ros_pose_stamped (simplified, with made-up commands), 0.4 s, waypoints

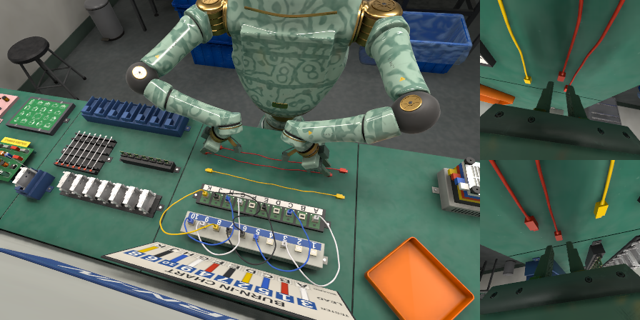R 357 -247 45, 0 -58 -81, 100 0 0, 26. L 354 203 44, 0 59 -81, -100 0 0, 26. Base. Camera 812 88 818, -47 -21 -86, -26 96 -9
right_pose: {position: {x: 0.3569, y: -0.2470, z: 0.0453}, orientation: {x: 0.673, y: 0.674, z: -0.215, w: 0.216}}
right_gripper: {position: 0.0256}
left_pose: {position: {x: 0.3541, y: 0.2028, z: 0.0437}, orientation: {x: -0.671, y: 0.674, z: 0.218, w: 0.219}}
left_gripper: {position: 0.0256}
base: {forward: 0.0000, left: 0.0000, turn_left: 0.000}

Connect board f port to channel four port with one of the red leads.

right_pose: {position: {x: 0.3577, y: -0.2477, z: 0.0368}, orientation: {x: 0.678, y: 0.669, z: -0.215, w: 0.214}}
right_gripper: {position: 0.0196}
left_pose: {position: {x: 0.3542, y: 0.2038, z: 0.0368}, orientation: {x: -0.675, y: 0.671, z: 0.217, w: 0.218}}
left_gripper: {position: 0.0196}
